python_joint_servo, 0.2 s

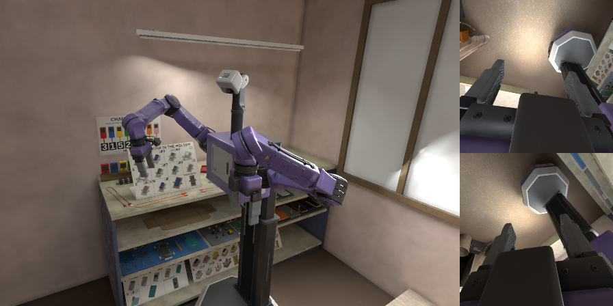R joints 140 20 54 91 111 107 -126, 448 -85 310, -21 -2 -98, -61 -78 15, 70. L joints 71 105 143 116 37 164 125, 308 462 349, 0 0 -100, 0 -100 0, 94. Torso joints 755. Base. Camera 712 1050 753, -49 -82 -30, -86 50 4
right.servo_j([2.439, 0.357, 0.935, 1.584, 1.936, 1.874, -2.204])
right.gripper.move(0.070)
left.servo_j([1.240, 1.826, 2.493, 2.025, 0.649, 2.861, 2.178])
left.gripper.move(0.094)
torso.move(0.755)
base.move(0.000, 0.000, 0.000)

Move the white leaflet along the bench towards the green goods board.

right.servo_j([2.520, 0.445, 0.814, 1.653, 1.944, 1.992, -2.010])
right.gripper.move(0.064)
left.servo_j([1.239, 1.826, 2.494, 2.026, 0.648, 2.862, 2.179])
